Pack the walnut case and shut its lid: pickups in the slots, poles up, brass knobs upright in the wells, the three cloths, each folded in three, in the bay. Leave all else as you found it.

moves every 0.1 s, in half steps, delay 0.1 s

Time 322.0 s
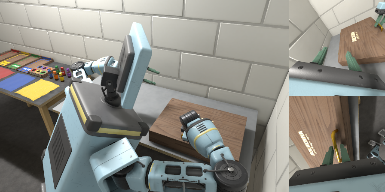C534 R557698443519590538458543420022e561644347 L517655527593532481464565433060e392651555

R495478490501500498507
R491464486
R489452482500502500510
R494444482496502502500
R499444486492500503509
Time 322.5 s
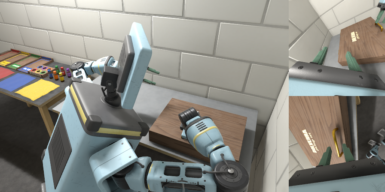C534 R555689440520590538457543420037e559639343 L517655527593532481464565433060e392651555

R504444490490500505500
R505442491489500506510e493462508
R507442492488500505500
R508442491488500505509
R508442491488500505500
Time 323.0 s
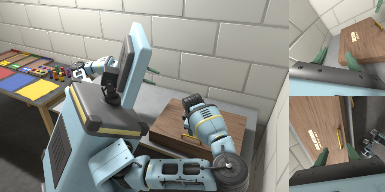C534 R556673437516594529456533417063e558630346 L517655527593532481464565433060e392651555

R509442492488500505505
R505456494490500505500
R503470497495500503500
R503486497
hold
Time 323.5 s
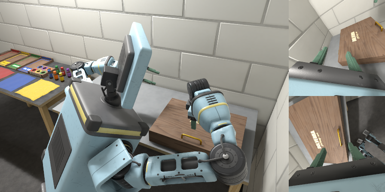C534 R558661435511597521455524414070e557625349 L517655527593532481464565433060e392651555

R500500500
hold
hold
hold
hold
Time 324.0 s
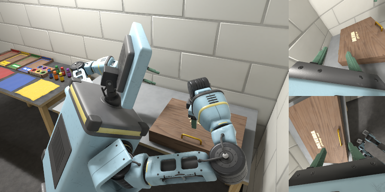C534 R558661435512597521454524414070e557625349 L517655527593532481464565433060e392651555

hold
hold
hold
hold
hold
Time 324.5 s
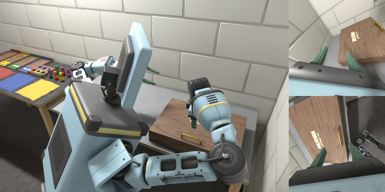C534 R558661435512597521455524414070e557625349 L517655527593532481464565433060e392651555

done
